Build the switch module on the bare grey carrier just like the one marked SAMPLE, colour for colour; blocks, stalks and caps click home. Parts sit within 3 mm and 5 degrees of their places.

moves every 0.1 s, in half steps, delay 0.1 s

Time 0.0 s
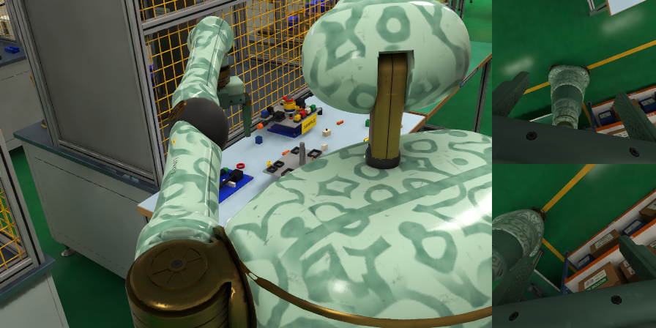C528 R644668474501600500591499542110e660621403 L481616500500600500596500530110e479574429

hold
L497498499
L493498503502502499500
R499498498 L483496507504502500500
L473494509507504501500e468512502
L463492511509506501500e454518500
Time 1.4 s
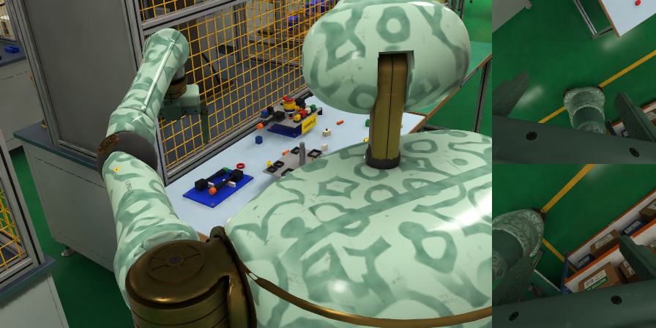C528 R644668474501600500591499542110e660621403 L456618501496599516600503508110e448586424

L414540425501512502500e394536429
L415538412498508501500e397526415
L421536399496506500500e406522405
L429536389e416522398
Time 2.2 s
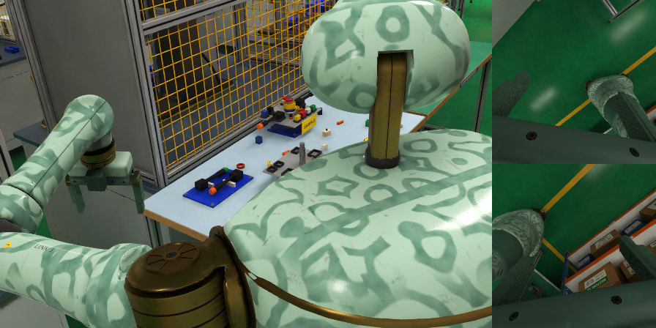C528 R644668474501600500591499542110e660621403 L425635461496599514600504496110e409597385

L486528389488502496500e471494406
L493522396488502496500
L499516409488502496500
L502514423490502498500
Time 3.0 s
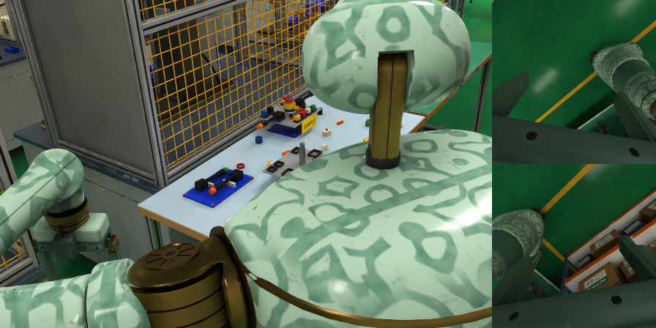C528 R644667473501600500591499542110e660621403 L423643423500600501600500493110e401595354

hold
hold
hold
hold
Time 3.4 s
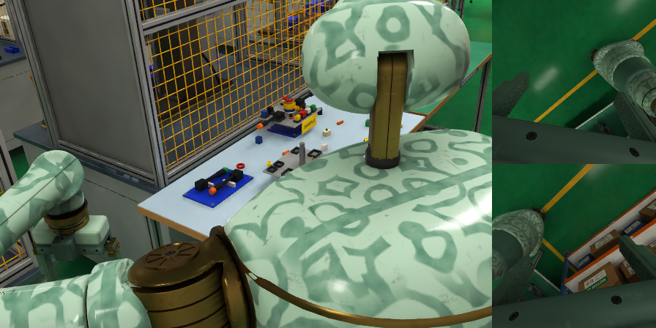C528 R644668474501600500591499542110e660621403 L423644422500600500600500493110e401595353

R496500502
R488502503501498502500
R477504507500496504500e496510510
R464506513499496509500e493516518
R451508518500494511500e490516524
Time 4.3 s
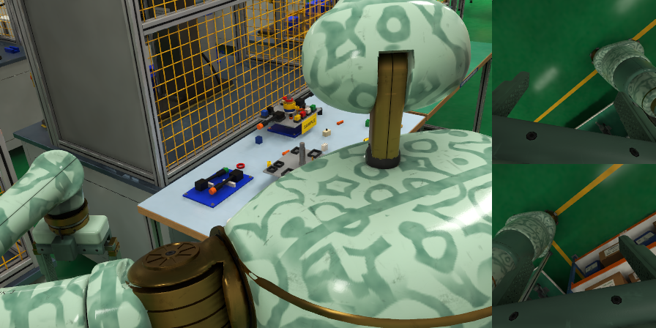C528 R629670479491600500587508549110e657626411 L423644422500600500600500493110e401595353

R404494525502484514500e479518552 L500500500
R402490524501482513500e476514558
R401484522501482513500e474508561
R403478521501480513500e472504564
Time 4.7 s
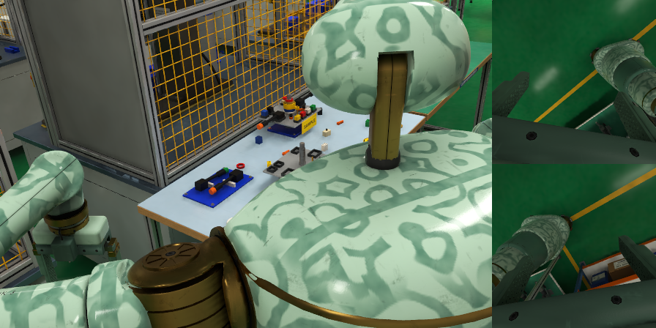C528 R608669484482598498580515558110e653629423 L423644422500600500600500493110e401595353

R405474516502480510500e472498564
R410470514502480506500
R418466511503480503500
R427466507503482501500e475478560
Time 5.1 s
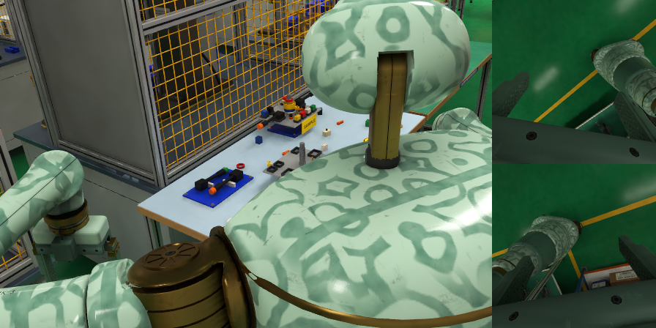C528 R588664488477597496569519570110e647628437 L423644422500600500600500493110e401595353

R436466503502484499500e480468556
R448466500503486497500e482462551
R459468500505486496500e484458546
R470470500504488494500e487456540
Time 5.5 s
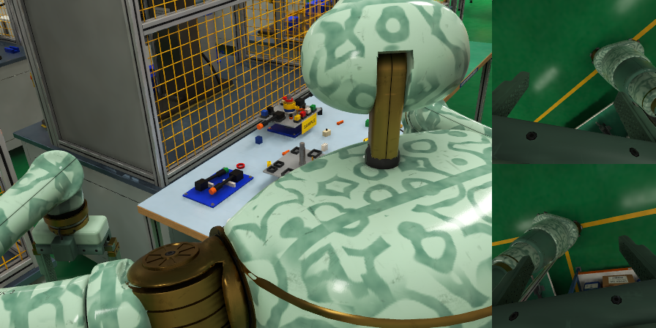C528 R574657489479598495561517578110e642621450 L423644422500600500600500493110e401595353

R479472502502492490500e489454537
R487474501502496490500e491456530
R496474500502498490500e495454524
R501476502502498490500e498452520
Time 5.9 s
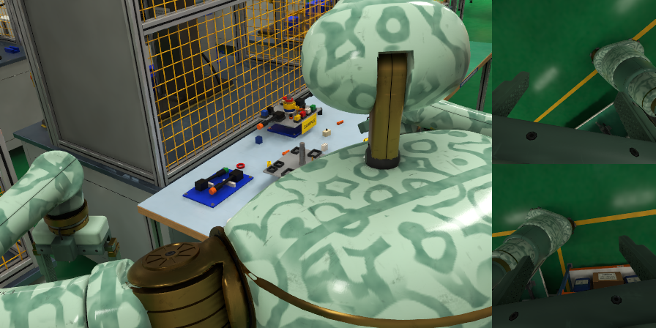C528 R569651490486599497556511582110e639612458 L423644422500600500600500493110e401595353

R505480502502500490500e498458516
R510482502502502490500e500462511
R512484502501502493500e502468506
R511486500501504493500e503472503
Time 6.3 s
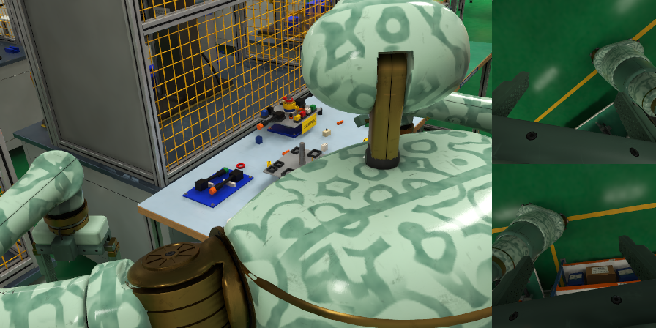C528 R570647490494600499557505582110e638603461 L423644422500600500600500493110e401595353

R511490500501504493500e502474504
R512492502501502493500e500476504
R509492501500502496500e503484501
R506492500e502488499
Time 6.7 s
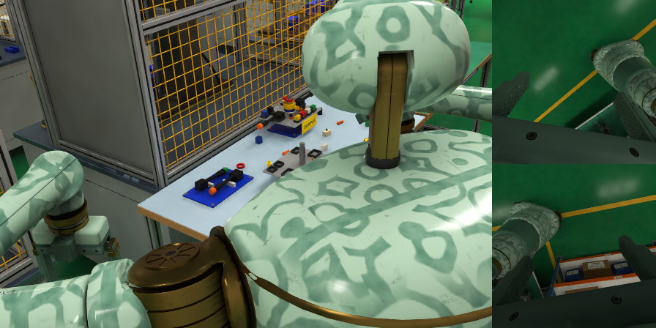C528 R572645491499600500559501581110e639597462 L423644422500600500600500493110e401595353

R504496500500502500500
hold
hold
hold
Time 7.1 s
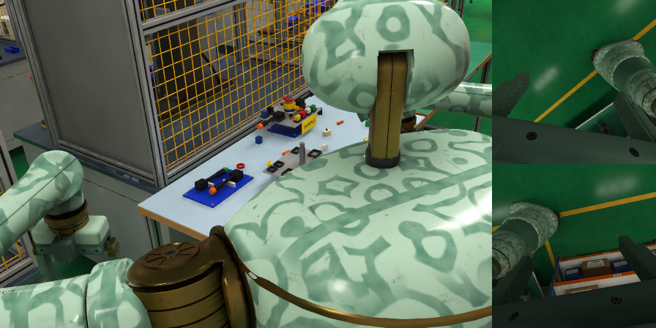C528 R573644491499600500560500580110e639595462 L423644422500600500600500493110e401595353

hold
B501498501
B503494502
B505490503
B507487504
B509484505
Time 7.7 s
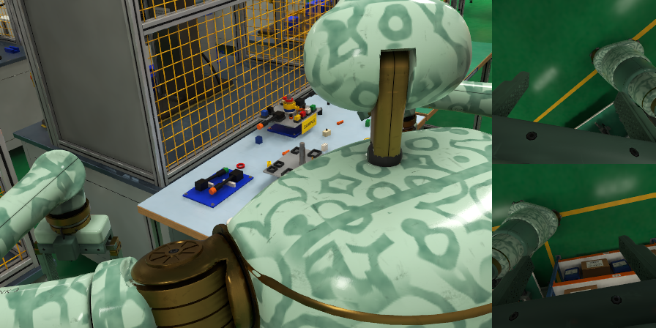C528 R573643492500600500560500580110e640595465 L424644423500600500600500493110e403595354

R500500500 B511480506
B513477507
B514474508
B516471509
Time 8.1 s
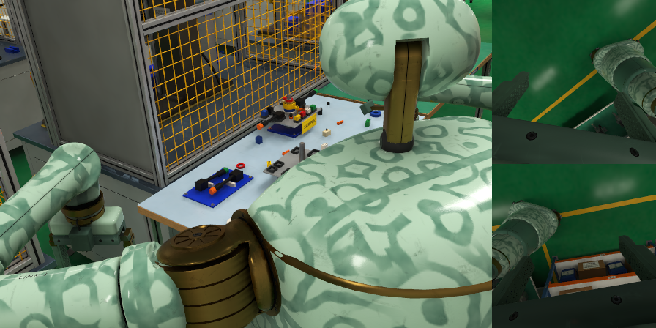C528 R577643501500600500558500581110e644596474 L429644429500600500600500495110e409595360

B518468510
B519465511
B521462512
B523459513
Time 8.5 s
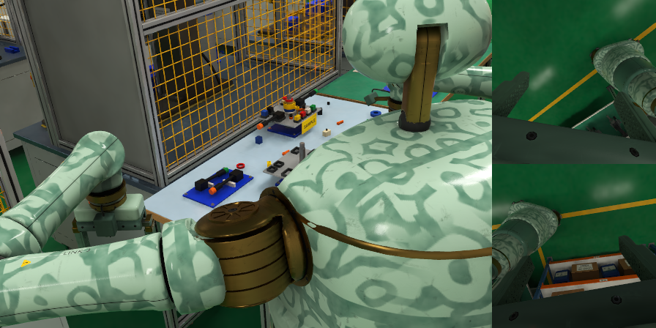C528 R583644515500600500556500583110e650596490 L436644438500600500600500498110e418595368

B524456513
B525454514
B526453515
B528450516
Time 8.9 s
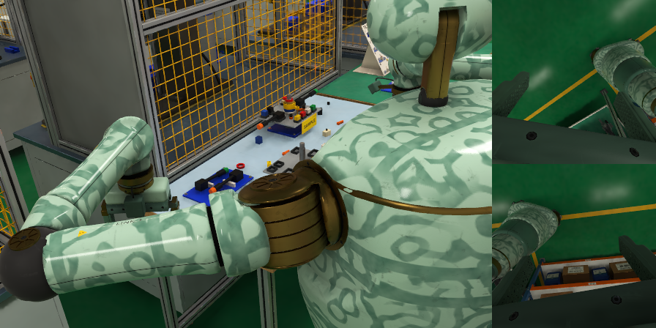C528 R590644534500600500552500585110e658596511 L447644452500600500600500502110e431595381

B529448516
B530446516
B531445517
B532444518
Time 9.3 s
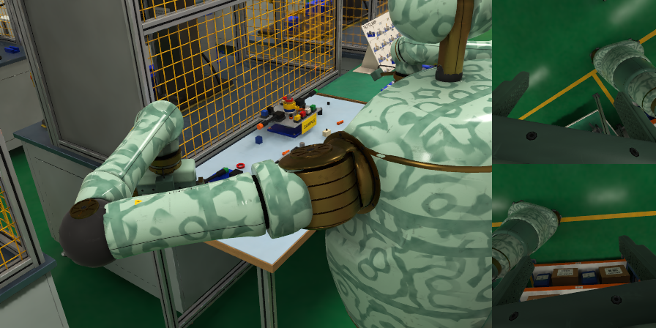C528 R597644557500600500548500588110e666596538 L458644468500600500600500507110e446595396

B532442518
B533441518
B533441518
B533440519
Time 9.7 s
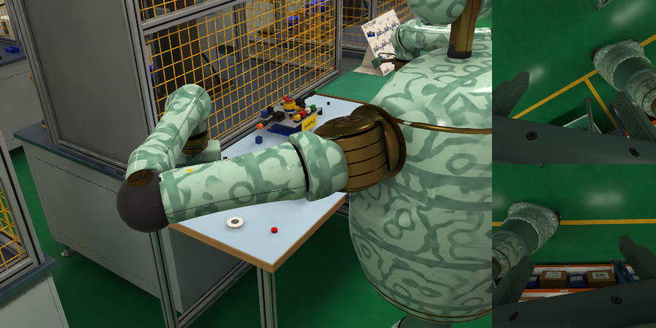C528 R603644583500600500543500590110e674596568 L469644487500600500599500512110e461595415

B534439519
B534439519
B534440519
B534440519
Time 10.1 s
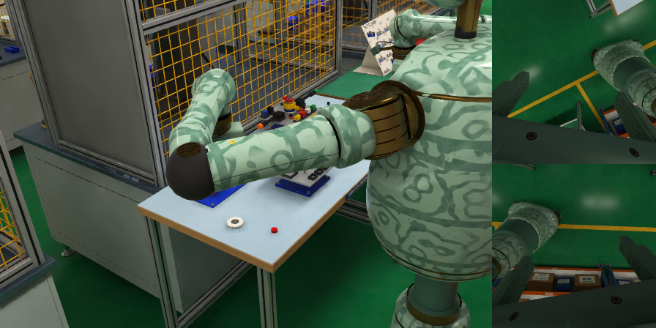C528 R609644611500600500538500592110e680596600 L480644507500600500598500518110e476595435

B534440518
B533441518
B532442518
B532442518
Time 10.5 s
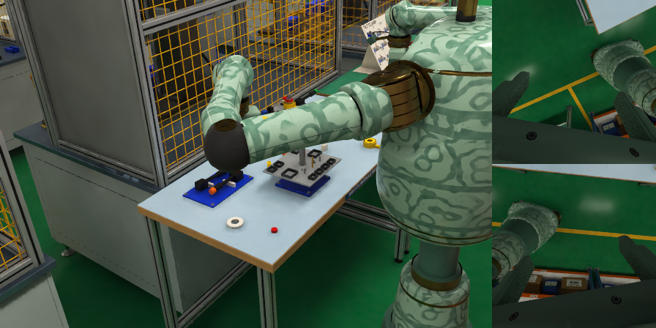C528 R612644639500600500533500594110e684596631 L490644528500600500597500523110e490595455

B532443518
B531445517
B530447516
B529449516
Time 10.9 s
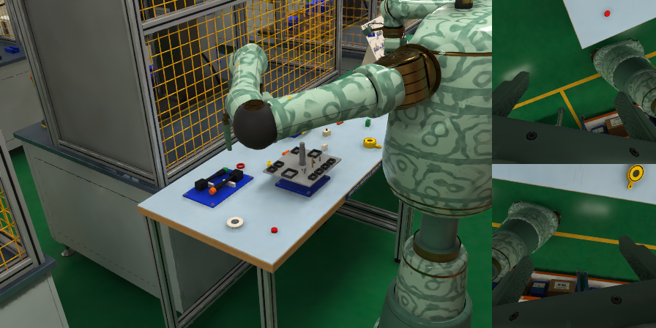C528 R614644665500600500528501596110e686596662 L498644548500600500596500528110e502595476

B527451516
B526452515
B525454514
B524457513
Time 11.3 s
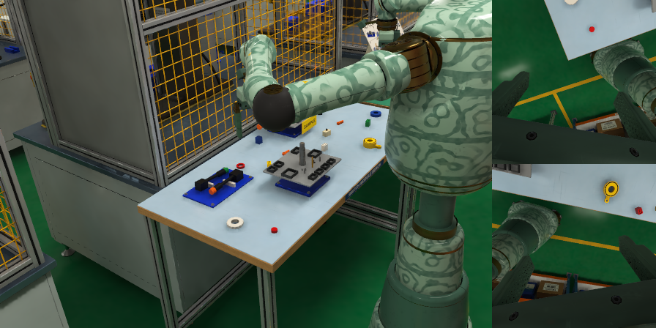C528 R615644689500600500523500597110e687596688 L504644566500600500594500533110e512595494

B523460513
B521463512
B519465511
R501498497502500499500 B517468510
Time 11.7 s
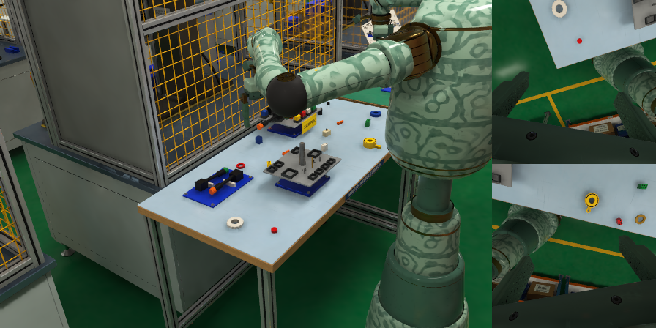C528 R614644708500600500519501598110e686596710 L509644581500600500593500537110e519595509

B516471509
B514474507
B512478507
B511481506
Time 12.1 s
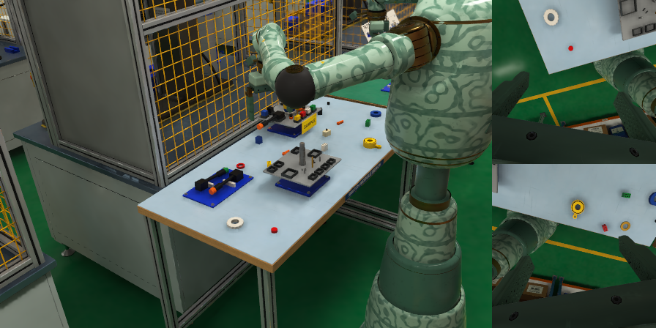C528 R614644722500600500517500599110e686595726 L512644592500600500592500539110e524595520

R500498496 B509484505
B506488504
B505491503
B503494501
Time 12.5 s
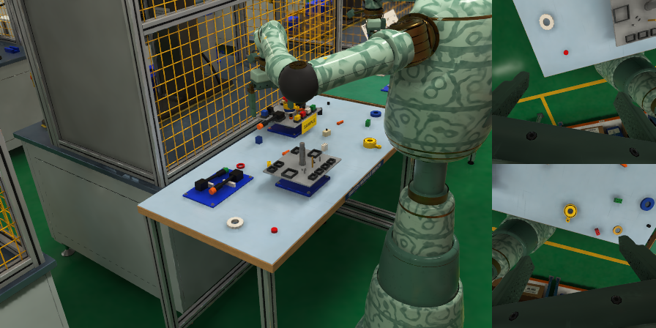C528 R613644729500600500515500599110e685595735 L513644598500600500591500541110e526595527

hold
hold
hold
R499502498 L499502498
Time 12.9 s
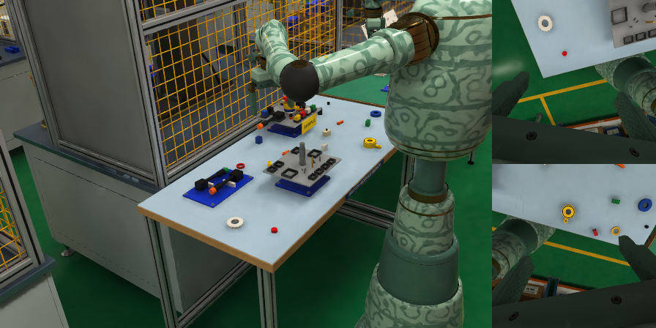C528 R613644731500600500515500599110e685595737 L513644599500600500591500541110e527595528

R500512500e500510500 L500510500e500510500
R501522502e500522500 L501522502e498522501
R501532502e501532502 L502534499e498532501
R500542500e501540502 L500542500e498542501
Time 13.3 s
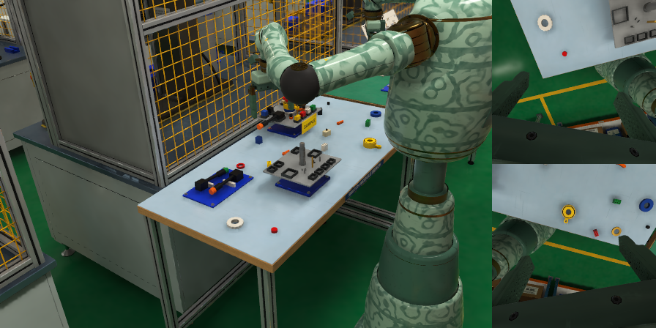C528 R613646730500600500515500599110e685598737 L513645599500600500591500541110e527597528

R501550497e501546502 L500550500e498546501
R502556499e501548502 L500556500e500548500
R501550502e501546502 L502548499e499546498
R500544500e499544503 L502544499e498544501
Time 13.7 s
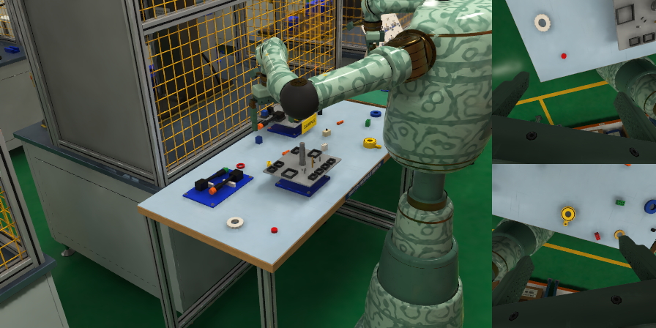C528 R613657731500600500515500599110e685607737 L513657599500600500591500541110e526607528

R501544497e499544503 L500544500e498544501
R500544500e499544503 L500544500e498544501
R500542500e499544503 L500542500e498542501
R500542500e499542503 L500542500e498542501
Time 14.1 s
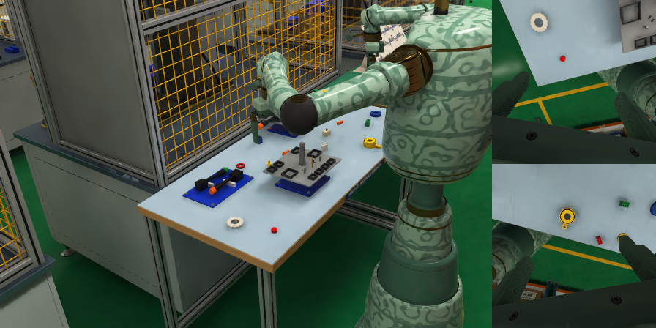C528 R613667731500600500515500599110e685617737 L513667599500600500591500541110e526617528

R502538499e499538503 L500538500e498540501
R502536499e499538503 L500536500e498538501
R500538500e499538503 L502538499e497536499
R500538500e497538503 L502538499e497538499
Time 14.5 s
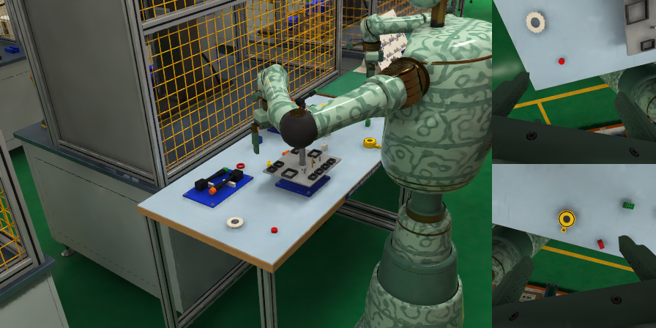C528 R613675731500600500515500599110e685626738 L513675599500600500591500541110e525625528

R500540500e499540503 L500540500e496542500
R502542499e499544503 L499542498e496544500
R502542499e499544503 L499542498e496544500
R502540499e498544505 L502540499e496544500
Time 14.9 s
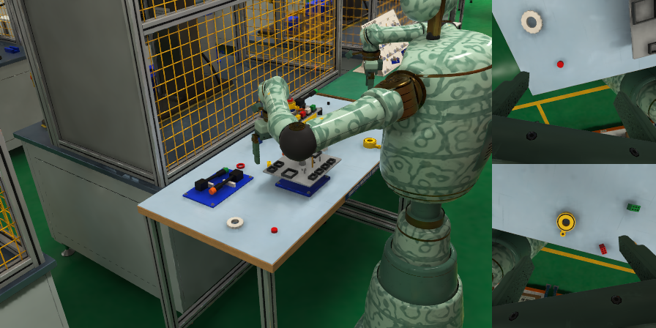C528 R613685731500600500515500599110e685635738 L513685599500600500591500541110e525634528

R500534500e498542505 L502534499e496542502
R500522500e497532503 L500522500e496532502
R500510500e499516503 L500510500e498516501
hold
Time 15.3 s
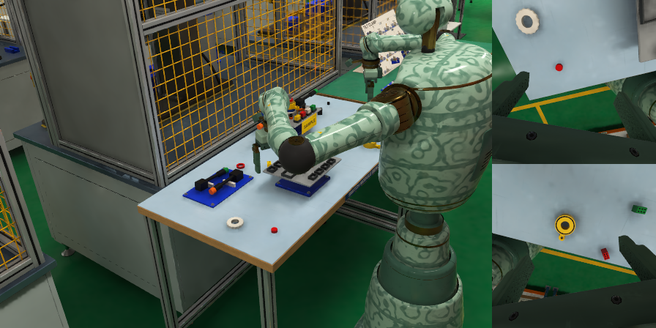C528 R613692731500600500515500599110e685643739 L513692599500600500591500541110e524643527

hold
hold
hold
hold
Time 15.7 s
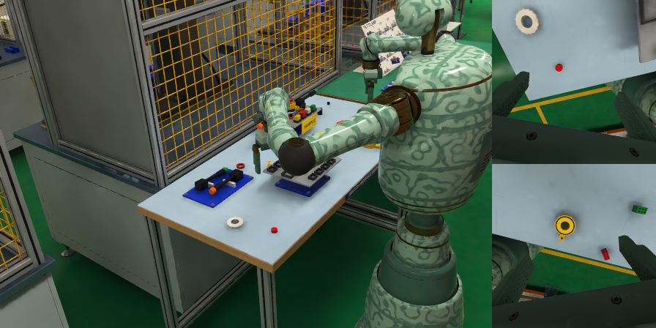C528 R613692731500600500515500599110e685644739 L513692599500600500591500541110e524643527

R501500497 L487518499497500499460
L469536498
L447556498495502498500
L432570498492502497500
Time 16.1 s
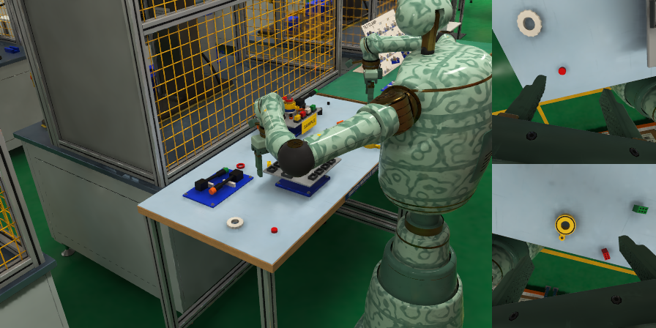C528 R613692730500600500515500599110e685644739 L509697599501600498591500541070e524645528

L426578499491502495500
L424580499492502497500
L421582498492502497500
L421582498492502497500
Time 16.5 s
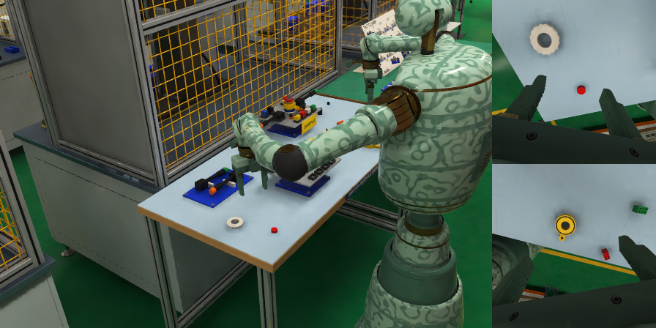C528 R613692730500600500515500599110e685644739 L493715599505600492592499539070e521652536

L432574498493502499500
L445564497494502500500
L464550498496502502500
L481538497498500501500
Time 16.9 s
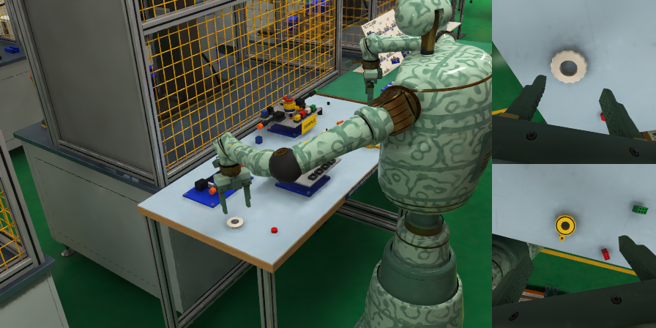C528 R613692730500600500515500599110e685644739 L479730598507599487593498538070e519660548

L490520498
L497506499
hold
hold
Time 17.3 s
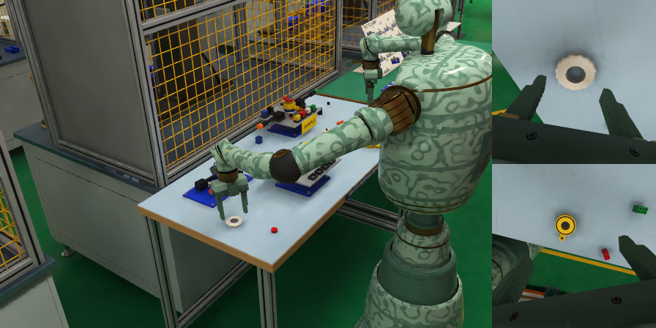C528 R613692730500600500515500599110e685644739 L478734598507599486592499538070e519663551

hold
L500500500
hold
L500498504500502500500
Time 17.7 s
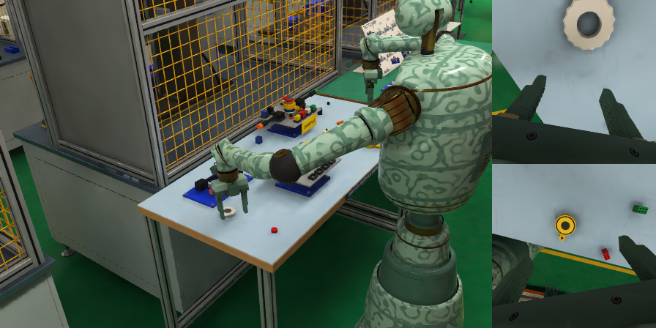C528 R613692730500600500515500599110e685644739 L478734598507599486592499538070e519663551

L492494523500506500500
L484492544500510500500
L476488562500514500500
L472488568501516502500
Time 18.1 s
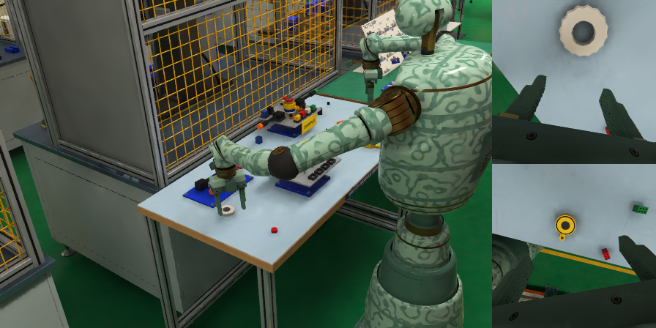C528 R613692730500600500515500599110e685644739 L476733603507599486594499534070e518663556

L479500552501512502500
L489512531501508502500
L495510513
L499504503
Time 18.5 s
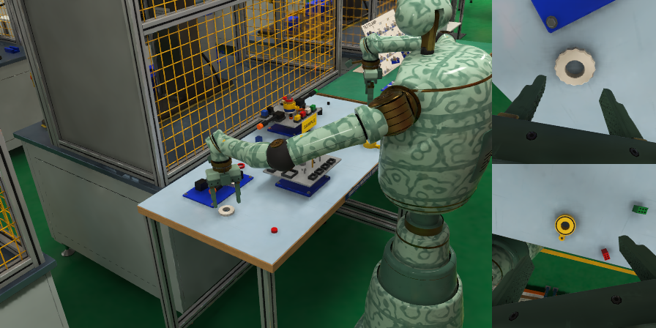C528 R613692730500600500515500599110e685644739 L471733614505599486597499525070e517664569

hold
hold
L497510508499500498500
L492522516
